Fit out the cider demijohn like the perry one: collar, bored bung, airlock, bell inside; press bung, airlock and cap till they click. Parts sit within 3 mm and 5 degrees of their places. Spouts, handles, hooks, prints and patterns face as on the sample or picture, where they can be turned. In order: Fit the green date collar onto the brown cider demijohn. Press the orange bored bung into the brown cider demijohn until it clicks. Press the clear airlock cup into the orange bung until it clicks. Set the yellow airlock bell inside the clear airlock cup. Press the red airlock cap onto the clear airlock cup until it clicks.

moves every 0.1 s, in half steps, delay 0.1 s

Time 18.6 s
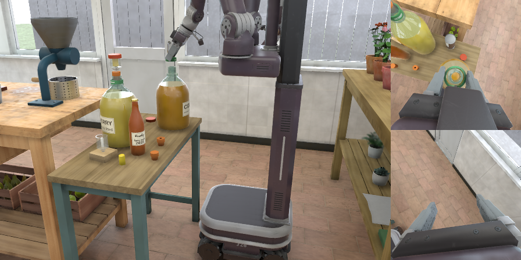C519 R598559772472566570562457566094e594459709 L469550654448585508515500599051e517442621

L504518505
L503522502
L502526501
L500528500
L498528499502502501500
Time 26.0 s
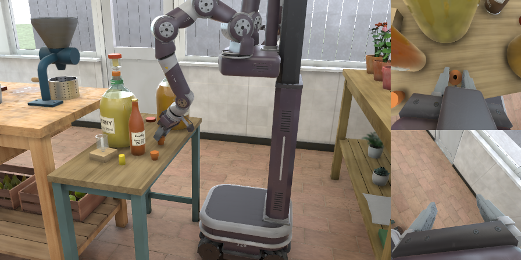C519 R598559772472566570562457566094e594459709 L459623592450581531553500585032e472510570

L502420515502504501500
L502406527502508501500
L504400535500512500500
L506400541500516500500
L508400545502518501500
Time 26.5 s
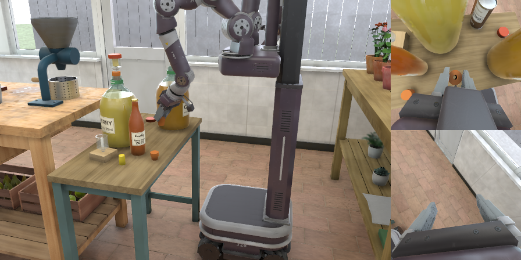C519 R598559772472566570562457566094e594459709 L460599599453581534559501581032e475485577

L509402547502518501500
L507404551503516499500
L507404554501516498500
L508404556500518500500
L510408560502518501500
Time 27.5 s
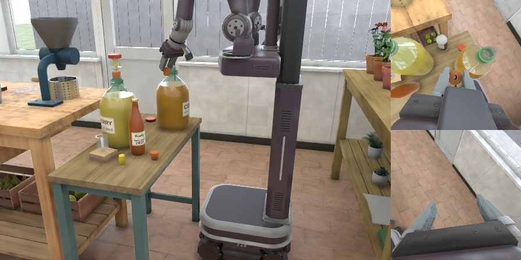C519 R598559772472566570562457566094e594459709 L466552630464581546579500561032e510441596

L513444590502516501500
L513460594502514501500
L512482589501512498500
L510500576501508498500
L506508555
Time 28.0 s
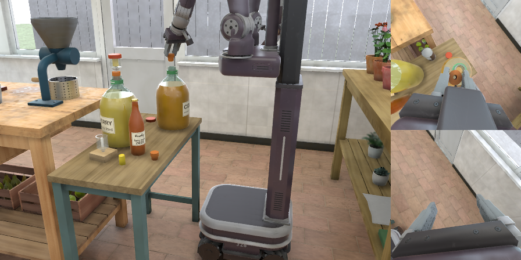C519 R598559772472566570562457566094e594459709 L470544652470581550585500552032e516439603

L505508534
L502504515
hold
L498500499
hold
hold
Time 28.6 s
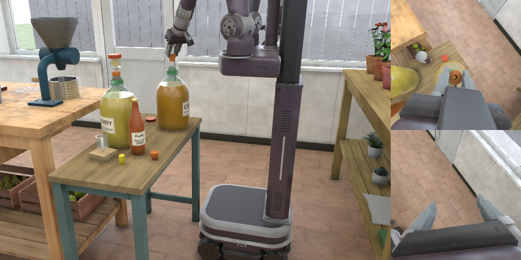C519 R598559772472566570562457566094e594459709 L471546657470581550586500552032e516440606

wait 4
L498506496500500500490
L493514496
L493522496
L498528496500500500490
L499526497502500501490
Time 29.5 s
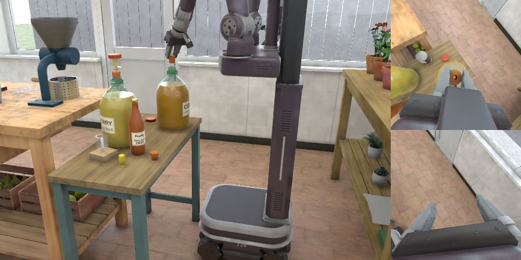C519 R598559772472566570562457566094e594459709 L470549657470581550586500552030e513443607

L499524497500500500490
L499524497500500500500
L499528497
L498530499498500499500
L499530497497500498500
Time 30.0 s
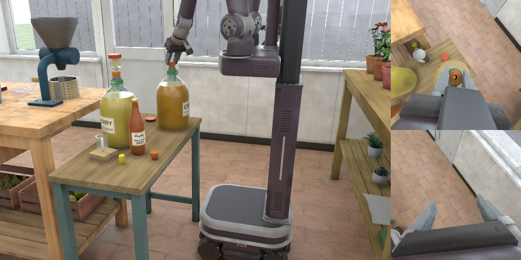C519 R598559772472566570562457566094e594459709 L470556657470581550586500551033e510447610

L497536498495500497500
L498544496493500496500
L498546496
hold
R493498500 L493502500500500500500
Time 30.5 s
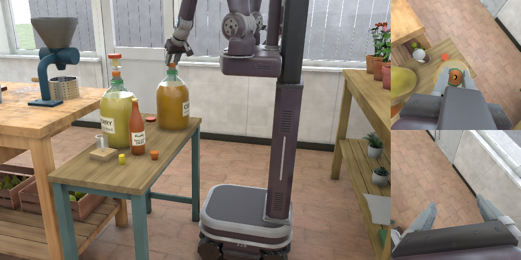C519 R599559772471566570562457566094e594459710 L470556657469581551586500552033e509447610

hold
hold
hold
hold
hold
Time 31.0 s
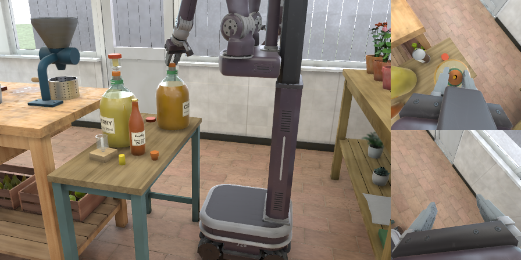C519 R598559772472566570562457566094e594459709 L470556657470581550586500551034e510447610

L496500500
hold
L497498498
hold
L497496498
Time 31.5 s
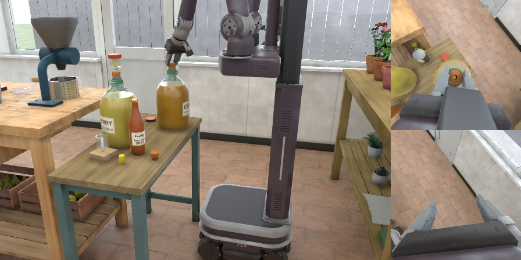C519 R598559772472566570562457566094e594459709 L470556657470581550586500551034e510447610

L497494498500500500500
hold
hold
L497494498500500500534
hold
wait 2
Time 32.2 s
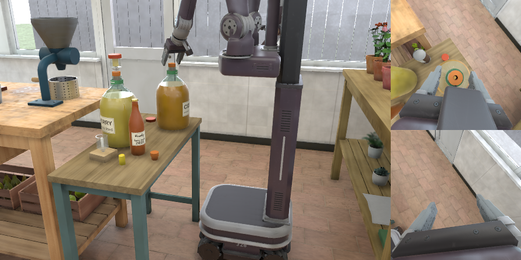C519 R598559772472566570562457566094e594459709 L469555657470581550586500552068e510447609

L499498497
L503488490
L509474482
L517452468
L522434455
L512432435501498498500
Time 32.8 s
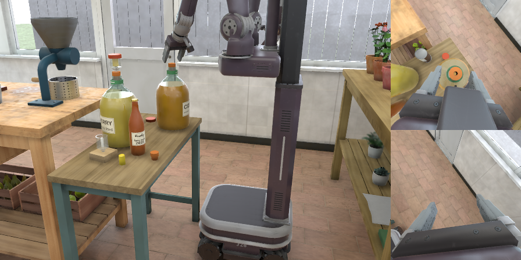C519 R598559772472566570562457566094e594459709 L472548652469581550586500551068e517439602

L494444417
L474468405501494498500
L458490400500490500500
L446506400500488500500
L441514401500488500500
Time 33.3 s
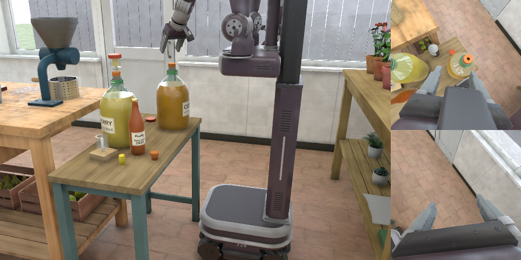C519 R598559772472566570562457566094e594459709 L469538632468580550584500555068e522434592

L438518402500486500500
L438522402499484502500
L437526403499484502500
L437528403499486502500
L439530404499486502500
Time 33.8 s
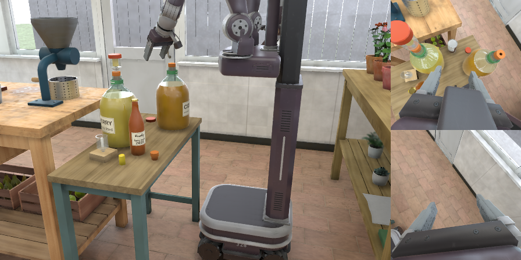C519 R598559772472566570562457566094e594459709 L452544605461580546576499565068e507439582

L439532404499486502500
L439536407500484500500
L439540407500484500500
L440544410499484502500
L442548411499486502500
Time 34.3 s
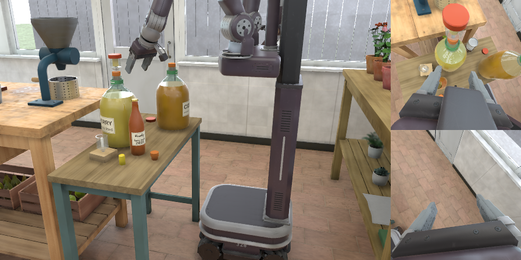C519 R598559772472566570562457566094e594459709 L439552584457580542569499573068e496447571

R500500500 L445554413499486502500
L446558416499484502500
L449568422499484502500
L452576429499484502500
L457586439499484502500
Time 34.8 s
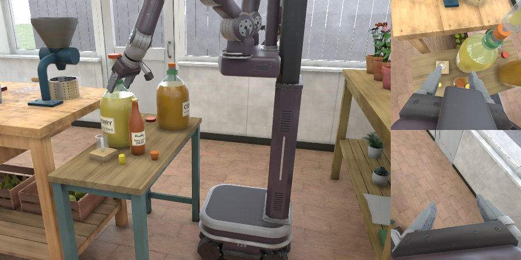C519 R598559772472566570562457566094e594459710 L424568561451579536559499581068e482466555

L464594452499484502500
L473602472499486502500
L479608488499488502500
L485602505499490502500
L488590516499492502500
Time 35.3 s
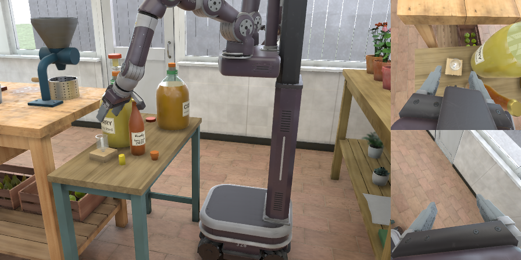C519 R598559772472566570562457566094e594459710 L416594552447579531549499587068e473489550

L489566519
L489544514
L493522508
hold
hold
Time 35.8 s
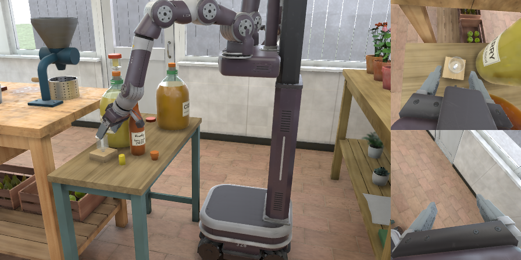C519 R598559772472566570562457566094e594459710 L413606556446579529547500588068e470499552

hold
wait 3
L502498501
Le511502509
hold
hold
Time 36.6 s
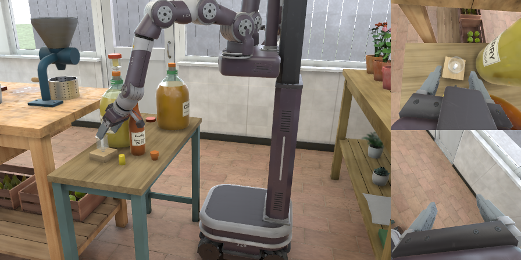C519 R598559772472566570562457566094e594459710 L413606556446579529547500588068e470499552

hold
L491512506
L481528512
L474542517
L469546516
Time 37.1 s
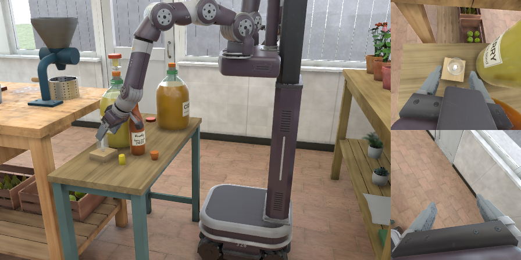C519 R598559772472566570562457566094e594459710 L411609557446579529547500588068e469502553

L475540515
L482526510
L492512505
L497502501
hold
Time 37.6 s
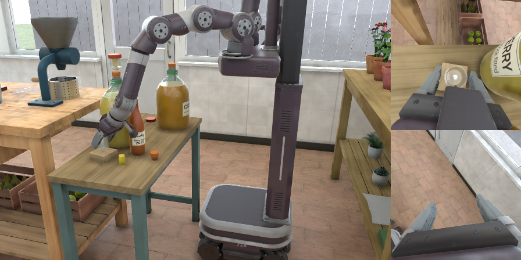C519 R598559772472566570562457566094e594459710 L405618560446579529547499588068e467512556

hold
hold
L500498500500498500460
L500498500500498500460
L500500500500500500460
L500500500500500500490
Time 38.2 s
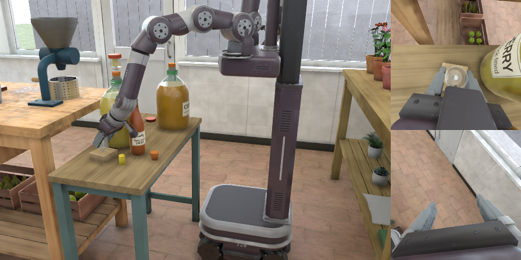C519 R598559772472566570562457566094e594459710 L405618560445579529546500589048e467512556

L500492500500500500490
L500478500500500500490
L500462500
L500448500
L501432498500502500500
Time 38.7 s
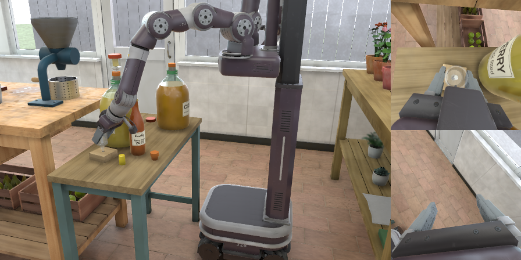C519 R598559772472566570562457566094e594459710 L405611560445579529546500589048e467505556

L501412498500504500500
L504396500500506500500
L512390507501510498500
L521394520501514498500
L532398531501516498500
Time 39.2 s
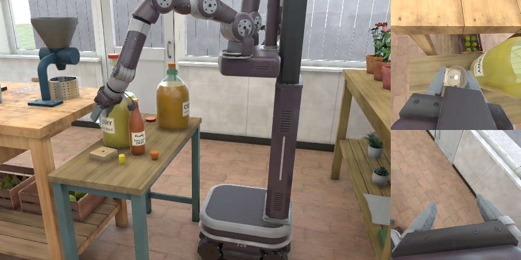C519 R598559772472566570562457566094e594459710 L408586561447579532552500586048e472482558

L543406545500516500500
L551416554500516500500
L557424565503516499500
L561434570503516499500
L563440573501516498500
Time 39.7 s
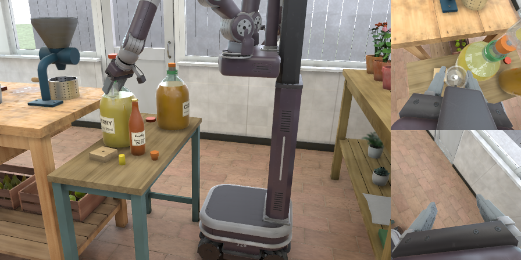C519 R598559772472566570562457566094e594459709 L421565576451578538562500578048e482461566

L564446576501516498500
L563450581501516498500
L564456583501516498500
L563458585501516498500
L562460587503516499500
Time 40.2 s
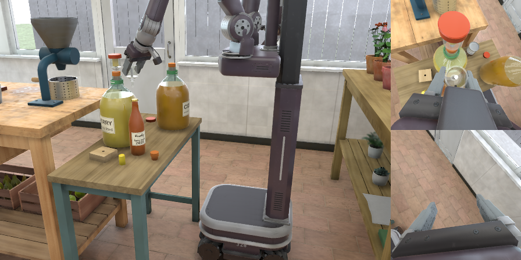C519 R598559772472566570562457566094e594459709 L435553594456579543571500571048e492449575

L561462588503514499500
L560464590500514500500
L557466591500516500500
L553468593501516498500
L552470595501514498500
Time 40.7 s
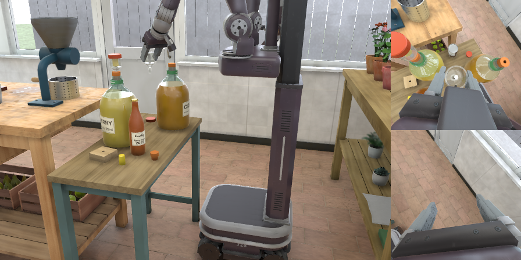C519 R598559772472566570562457566094e594459709 L451544617462579548579501561048e506440587

L549470597503514499500
L549474597503514499500
L550480596501514498500
L549486588501510498500
L545492576502506501500
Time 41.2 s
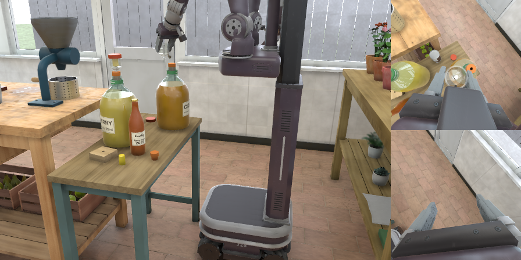C519 R598559772472566570562457566094e594459709 L465537644468579552585500552048e519436597

L536496559502504501500
L527498540
L516500524
hold
hold
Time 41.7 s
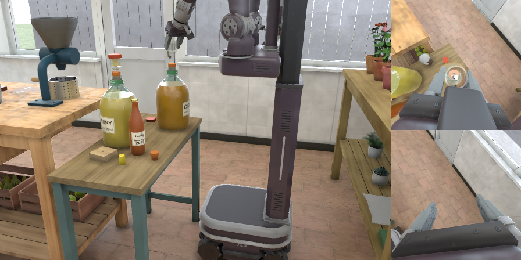C519 R598559772472566570562457566094e594459710 L471537654469579553586500551048e522436600

hold
hold
hold
L498500496
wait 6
L497502501
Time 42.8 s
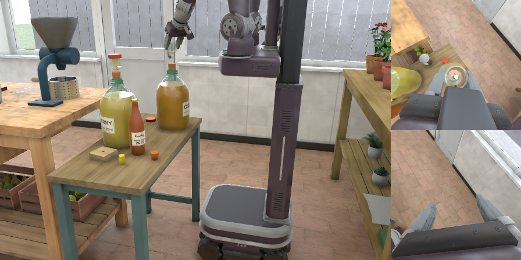C519 R598559772472566570562457566094e594459710 L471537654469579553586500551048e521436600

L496504507501500498500
L497506510
L495508511501500498500
L496510507
L497512501
